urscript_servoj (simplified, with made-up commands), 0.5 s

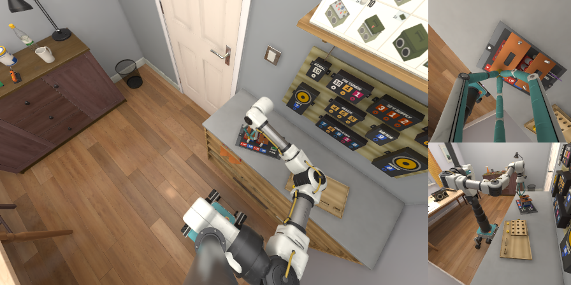R joints 77 2 -77 88 74 -101 152, 545 154 106, 0 0 -100, 36 -93 0, 5, tips 0 -9 199, 8 4 199, -7 5 199. Torso joints 363. Base. Camera 51 35 1045, 31 26 -92, 63 -77 0
servoj([1.3353, 0.0290, -1.3483, 1.5416, 1.2878, -1.7701, 2.6584])
rq_move(247)
set_thumb([0.000, -0.009, 0.199])
set_index([0.008, 0.004, 0.199])
set_middle([-0.007, 0.005, 0.199])
set_torso([0.363])
set_base([0.000, 0.000, 0.0000])

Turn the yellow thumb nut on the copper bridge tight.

servoj([1.4089, 0.0469, -1.4301, 1.5458, 1.3705, -1.6957, 1.3563])
rq_move(242)
set_thumb([0.000, -0.011, 0.199])
set_index([0.008, 0.005, 0.199])
set_middle([-0.009, 0.006, 0.200])
